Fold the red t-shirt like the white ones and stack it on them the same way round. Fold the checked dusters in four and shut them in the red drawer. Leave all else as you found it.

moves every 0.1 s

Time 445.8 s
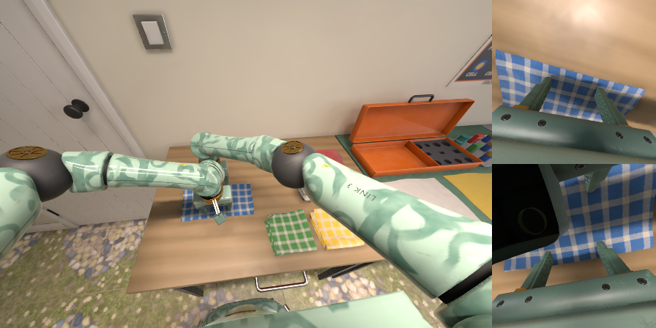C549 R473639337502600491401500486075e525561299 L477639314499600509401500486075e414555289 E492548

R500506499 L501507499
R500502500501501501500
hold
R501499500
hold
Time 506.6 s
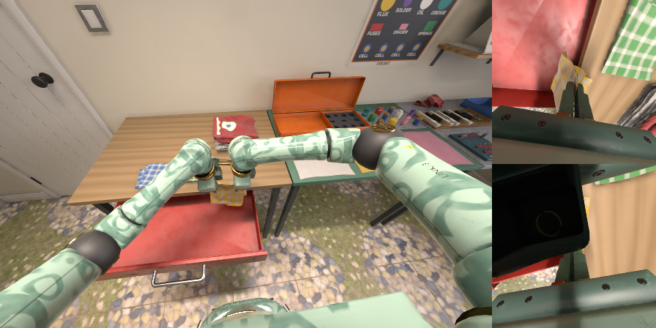C549 R495630336488597520488478597004e570558309 L474630332507597523489478597004e422595269 E492548

R500514500501500500500 L500514499501500500500
R500509500 L500510500
R501504500 L500505499
hold
hold
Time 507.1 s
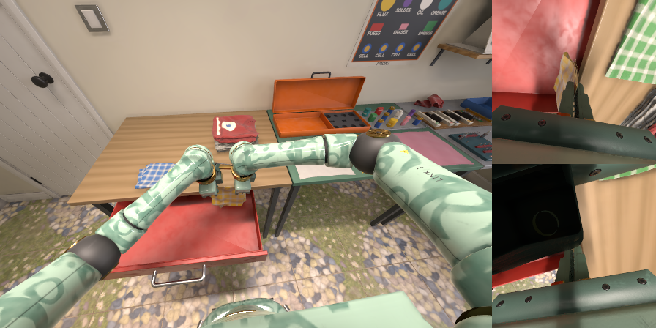C549 R495633336487597521488477597004e569560308 L474634332508597523489478597004e422596267 E492548

L499500500
hold
hold
hold
hold
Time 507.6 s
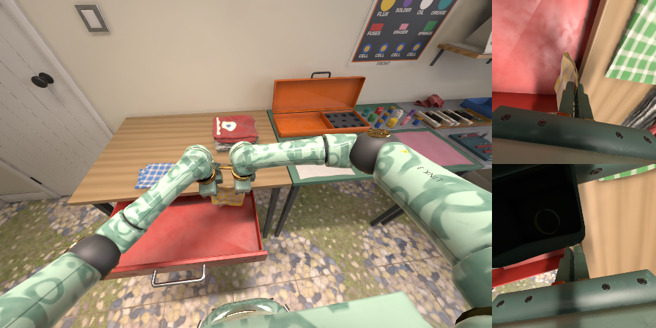C549 R495633336487597521488477597004e569560308 L474634332508597523489478597004e422596267 E492548

hold
hold
hold
hold
hold
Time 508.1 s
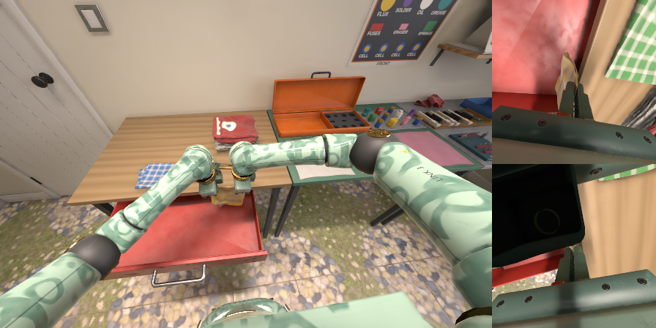C549 R495633336487597521488477597004e569560308 L474634332508597523489478597004e422596267 E492548

hold
hold
hold
hold
hold
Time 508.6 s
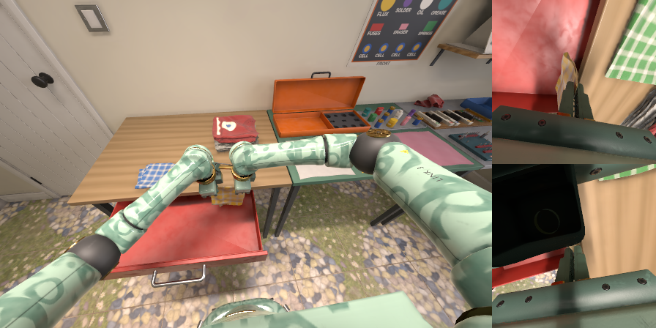C549 R495633336487597521488477597004e569560308 L474634332508597523489478597004e422596267 E492548

hold
hold
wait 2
R500503500501500500500 L500502499501500500500
R500507500502500500500 L500506499502500501500
R500511499503500501500 L499511499503500501500
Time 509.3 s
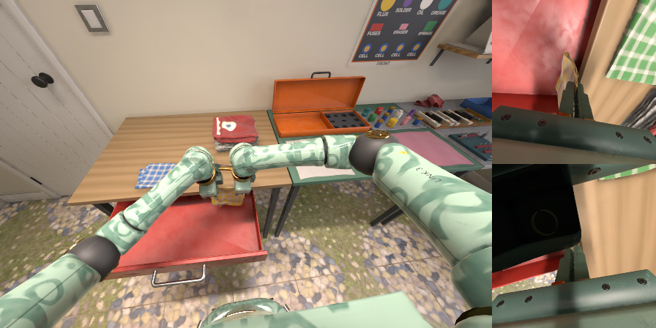C549 R495635336487597522488476596004e569561308 L474635332507597525489476597004e422597267 E492548

R500513498504500501500 L499514499504500501500
R501515496505500501500 L499515497505500500500
R501514494505500501500 L500514495505500500500
R502513492505500501500 L501513493505500500500
R502512491504500500500 L501512491505500501500
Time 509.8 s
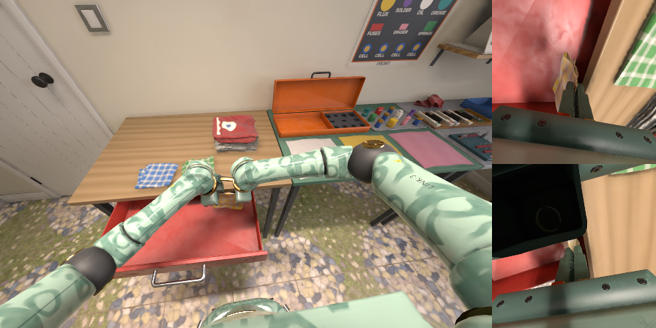C549 R495642334486594530489468594004e570567306 L474643331507594532489469594004e420600261 E492548

R502512490504500500500 L501512490504500501500
R502512489503500500500 L501512489503500501500
R502512489503500500500 L502512489502500500500
R502512489 L502512488502500500500
R502511488501500500500 L501511488
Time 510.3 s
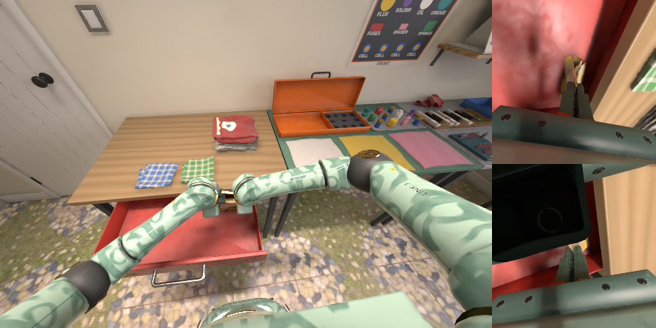C549 R496649329486593535489463592004e570572304 L475649325506593537490464593004e418604256 E492548

R502510488501500500500 L501511488
R503510488 L502511488
R503511488 L502511487
R502511487 L501510487501500500500
R502510487e500506498 L501510487
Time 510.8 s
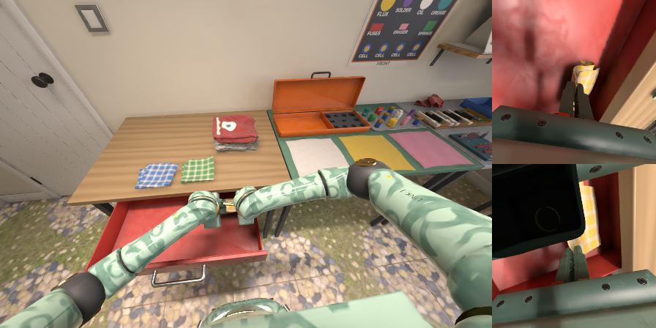C549 R497654322486592536489462592004e571576301 L476655319506592538490463592004e417606250 E492548

R502510487e500506498 L501510488
R502511487e501507496 L501511488
R502511487e500508495 L501511488
R502511488e501508495 L502511487
R503511488e501508495 L502511487
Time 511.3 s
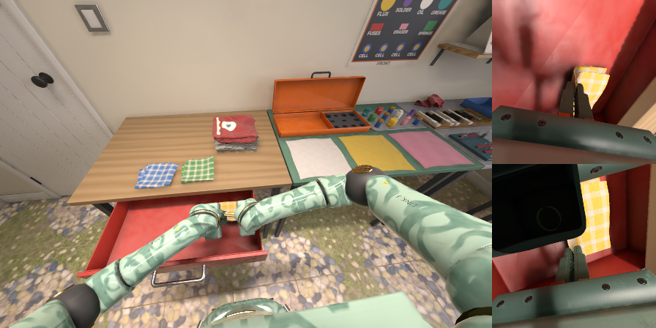C549 R497660316486592536489463592004e571580299 L477661312506592538490462592004e417608246 E492548

R502510488e501507495 L501510488
R502508489e500506496 L501509490
R501506492 L501506492
L500503496
R501501499
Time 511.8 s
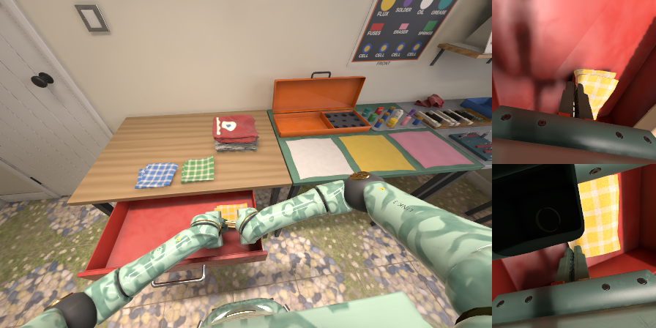C549 R498664311486592536489462592004e571583298 L477665308506592539490462592004e416609243 E492548

hold
hold
R500500500500500501510 L500499500500500501510
R500500500500500500506 L500499500500499501506
R500499499500500500500
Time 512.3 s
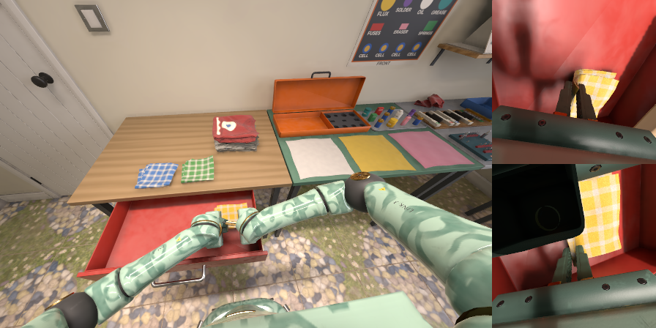C549 R498664311485592536489463592010e571583297 L477665308505592538489462592010e417609243 E492548

L500500499500500500500
hold
R500500500
R500500500500500500509 L500499500500500500509
hold
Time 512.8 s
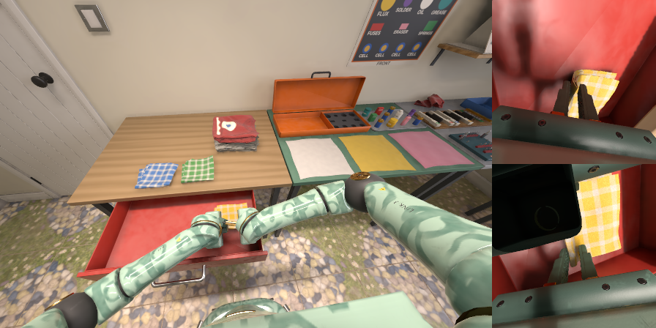C549 R498664311485592536489462592019e571583297 L477665308506592538489462592019e417609243 E492548

hold
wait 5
R501497496501500500500 L501498496
R501493493501500500503 L502494492501500500503
R502488489501500500500 L502489489
R503484488501501500500 L502486487501500499500
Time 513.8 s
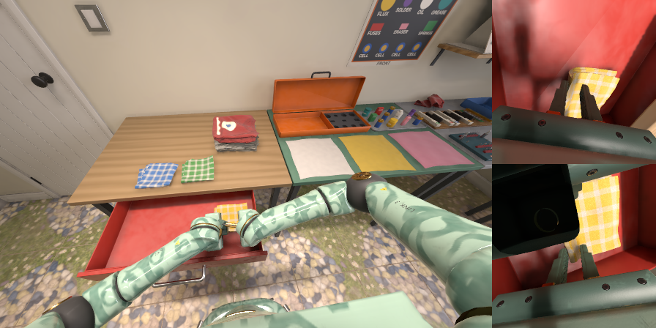C549 R499661309485592537489461592022e572583297 L478662305506592539489462592022e416610241 E492548

R503482489 L501483488
R503481491 L500481490
R502479495 L500479495
R501478499499500500505 L500478499499500500505
R500479501498500500500e502486508 L500478501498500500500
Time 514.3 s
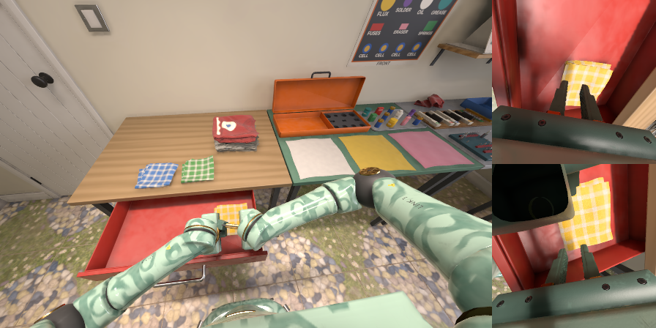C549 R500651305485592537490461592027e575579299 L478652301507592539489462592024e415610239 E492548

R500479502498500500503 L499478502498500500506
R500479504498500499500 L499478504498500500500
R500479505498500499503 L499479505498500500503
R500479506498500500500 L498480506498500500500
R500480507497500500500 L498480506497500500500
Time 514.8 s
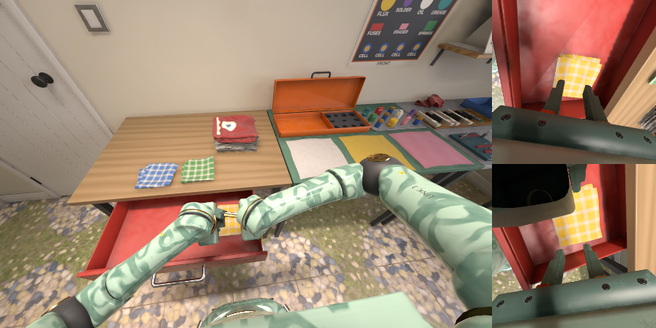C549 R500640307485593534490465593033e576572302 L477641303507593536489465593033e417609242 E492548

R500481509496500499500 L498480509497500500500
R499483511496500499504 L498482511496500500505
R498484514496500499500 L497485514496500500500
R499486516496500499500 L497487516496499500500
R498488517496500500500 L497487517496499499500
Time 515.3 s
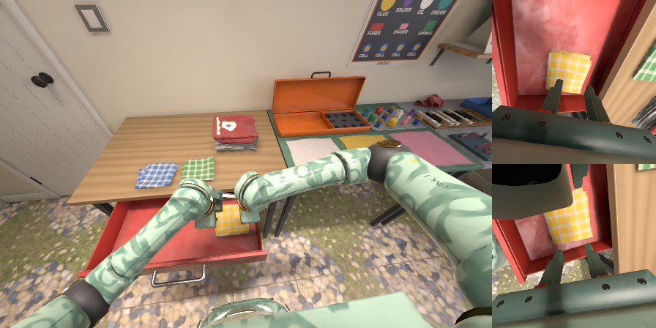C549 R499631314487595527489472595037e577565305 L476632310507595530489471595038e421607250 E492548

R498490518497500500503 L498489517496500499500
R498492515498500500500 L497492514
R499494510498500500500 L498494510499500500503
R499497505 L499496505499500500500
R500498502
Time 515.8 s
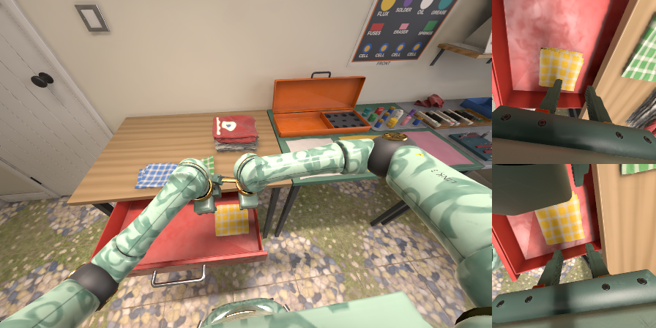C549 R499628320486596523489476596040e577562306 L475629316508596525489476596041e423604256 E492548

L500500500
hold
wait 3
B500501500
B501508500
B502521500
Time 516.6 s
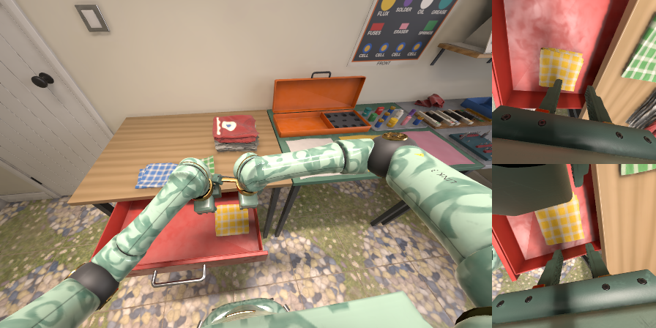C549 R498628320486596523489476596040e576562306 L474629316508597525489476596041e422604257 E492548

B503535500
B504547500
B504552499
B504553499
B504547500
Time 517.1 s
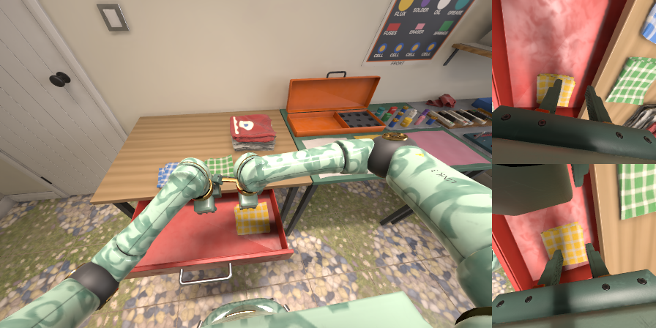C549 R499628320486596523489476596040e577562306 L475629316508597525489476596041e423604257 E492548

B504537500
R501500500 B502523500
R502500500500500500500
hold
hold
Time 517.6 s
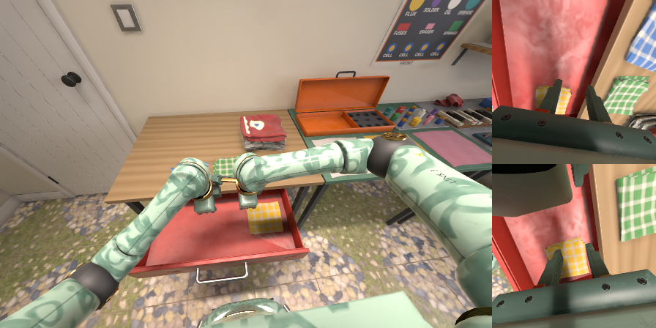C549 R498628320487596523489476596040e576562307 L475629316508597525489476596041e422604257 E492548

hold
hold
hold
hold
R500500505499500500500 L500500505499500500500
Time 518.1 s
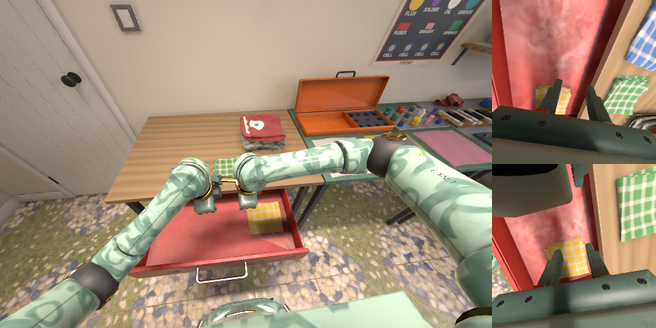C549 R498628320487596523489476596040e576562307 L475629316508597525489476596041e423604257 E492548

R500500511498500500500 L500500512498500500500
R500500518497500500500 L500499520497500499500
R500500523496500499500 L500499524496500499500
R499501525495500499500 L500499527495500499500
R498501526495500499500 L499499527496500500500
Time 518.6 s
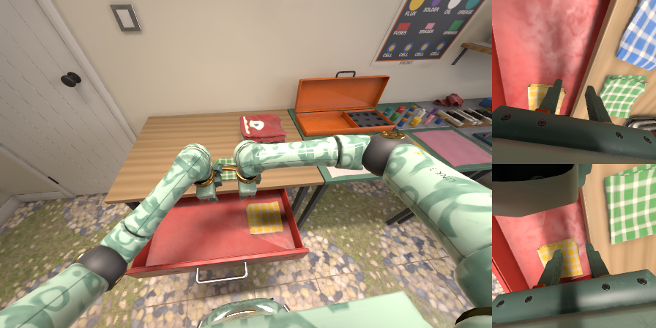C549 R498628330488598517489482598040e575561307 L475629327509598518489483598041e426600265 E492548

R498502526495500500500 L500499527496500500500
R498501526496499500500 L500499527496500499500
R498503526496499500500 L500501527496500499500
R497504527496500499500 L499503527496500499500
R497506526496501499500 L500505527496499499500
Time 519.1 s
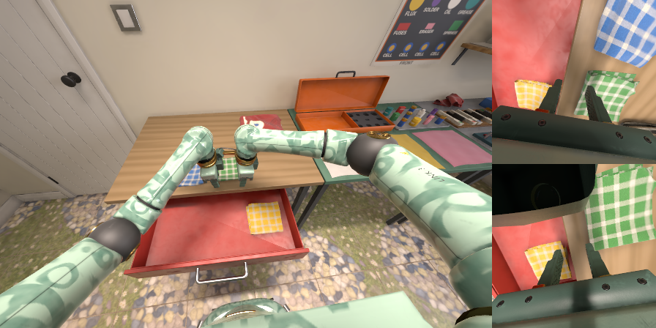C549 R498630344489599508488491599040e567562308 L475630341509599510489491599041e433591275 E492548

R497507525496500499500 L500507526496499499500
R497506521497500500500 L500506521497500500500
R498505514498500500500 L499504514
R499502507 L500502507500500500500
hold
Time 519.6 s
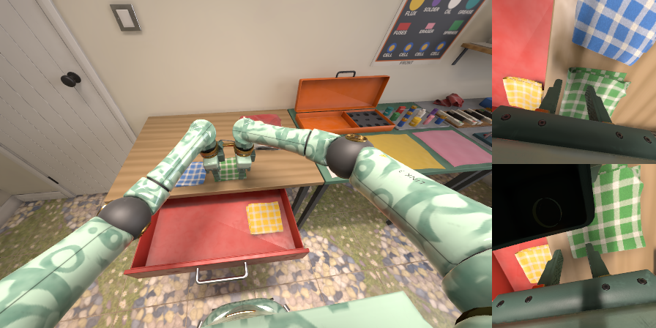C549 R497633353489599502488497599040e557563307 L475633350510599505488497599041e439583282 E492548

hold
hold
R500502500 L500502500
R500504501 L500505500
R501507501 L500508499
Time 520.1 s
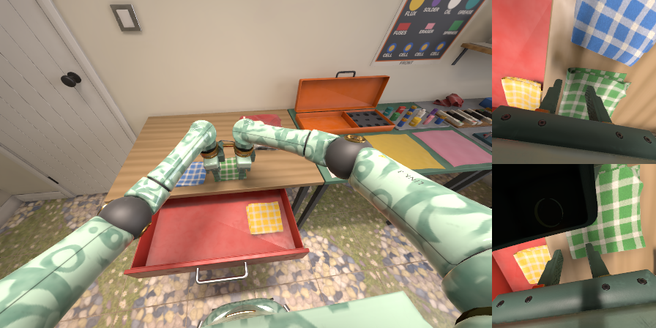C549 R497634354489599502488497599040e557564307 L475634351510599505488496599041e439583282 E492548

R501509502 L500510499
R500511502 L500512500
R500510501 L501511500
R501508501 L501509499
R501505501 L500506499
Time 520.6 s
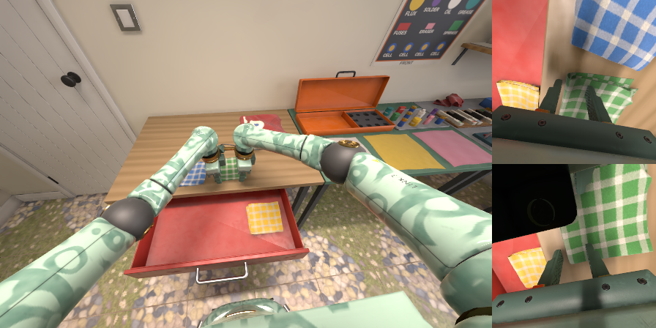C549 R497639355489599502488497599040e555566306 L475640351510599505488496599041e440584282 E492548

R500503500 L500503500
hold
hold
R500499500
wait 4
R499499499
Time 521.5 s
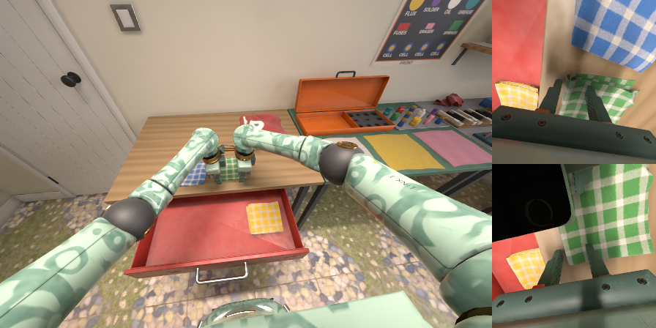C549 R497640355489599502488496599040e554567306 L475641351510599505488496599041e441584282 E492548

hold
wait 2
L500500499
R500500500
R500501500 L500501500
L500501500
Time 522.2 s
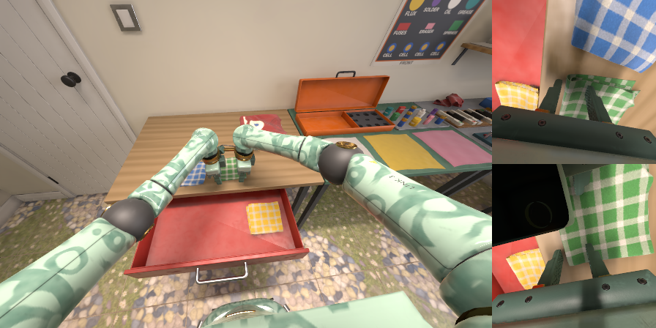C549 R497640355489599502488496599040e554567306 L475641351510599505488496599041e441584282 E492548

R500501499 L500501500
R500501499 L500501499
R500501499 L500501499
R500501500 L500501499
R500501500 L500501500
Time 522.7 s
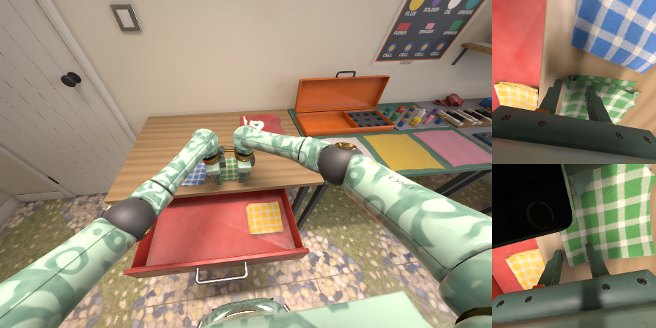C549 R497641355489599502488496599040e553567306 L475642351510599505488496599041e441584282 E492548

hold
R500501498 L501501498
R500501496 L501501496
R501501493 L501501493
R502501490 L501501490
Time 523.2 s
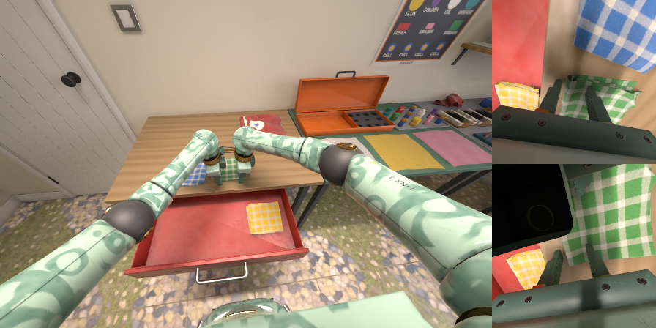C549 R497641354489599503488496599040e555568306 L475642350510599505488496599041e440585281 E492548

R502501487 L501501488
R502501487 L501501487
R502501487 L501502487
R502502487 L502502487
R502502487 L502502487
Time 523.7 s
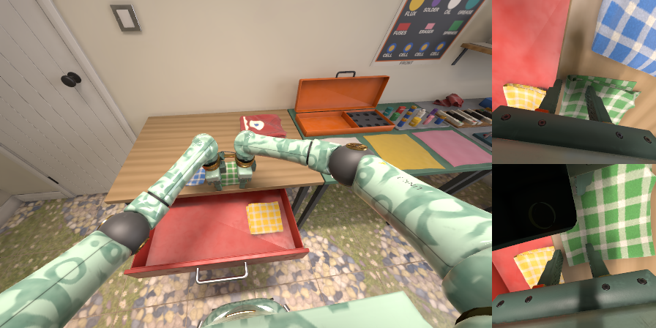C549 R497641348489599503488496599040e560568306 L476642344510599506488495599041e437590277 E492548

R502501487 L501501486
R502502487 L501502486
R502502486 L502502487
R503502486 L502502487
R503502486 L501502487
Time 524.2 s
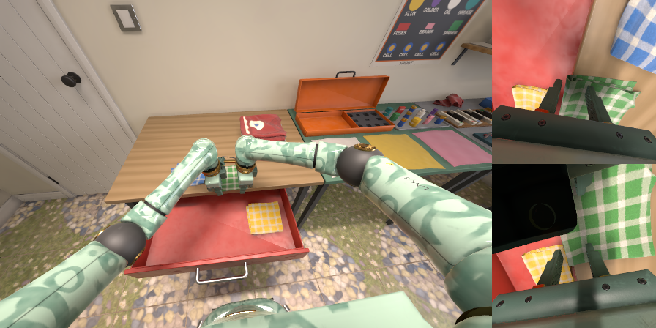C549 R498641341489599503488496599040e565568306 L477642338510599506488495599041e435594273 E492548

R502502488 L501502488
R501502491 L501502490
R501502494 L501502493
R501502496
hold
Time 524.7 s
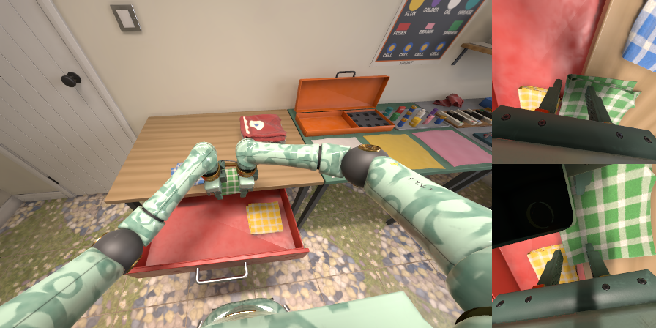C549 R498641338489599503488496599040e567569306 L477642334510599506488495599041e433597270 E492548

hold
hold
R501502499502500500500 L500502499502500500500
R501501498506500500503 L500501498505500501500
R501501497510500501500 L500501498509501502500
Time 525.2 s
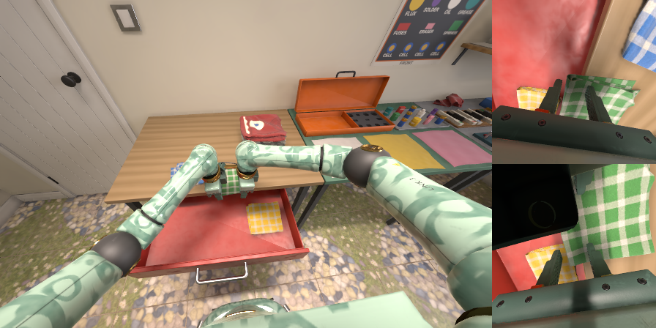C549 R499641337489599509488490599043e568569305 L477642333509599511488490599041e432598269 E492548

R501500498513501502500 L500500499513501502500
R500499498514501502500 L500500498515500502500
R500499499515500502500 L500500499515500501500
R500501499515499502500 L500501499515500502500
R500502500515500502497 L500502500515500502500
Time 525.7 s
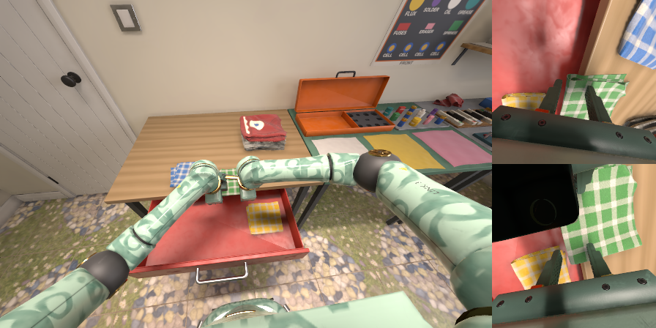C549 R499642337486593534489465593043e574571304 L477642333506593536489465593041e427603261 E492548

R500503499514500502500 L500503500514500502500
R500502500515500502500 L500502500514500502500
R500502500515500502500 L500502500515500502500
R500502500515500502500 L500502500515500501497
R499502500515500502500 L500502500515500501500
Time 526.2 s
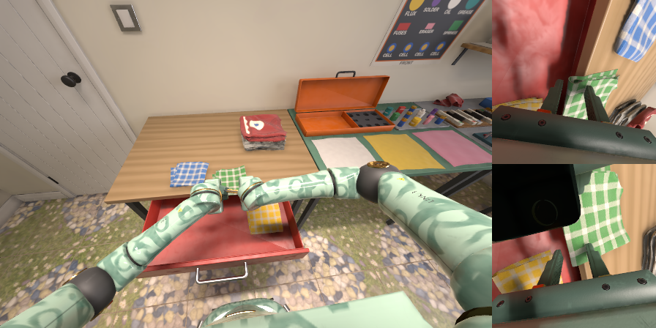C549 R499643337483580557490441580040e576577300 L477643333504581559490442581038e422606254 E492548

R499501501515500502497 L500501500515500502500
R499501500515500502500 L500501500515500502500
R500501500515500503500 L500501501515500502500
R500501500515500503500 L499501500515500502500
R500501501514500502500e498510493 L499501500514500502497
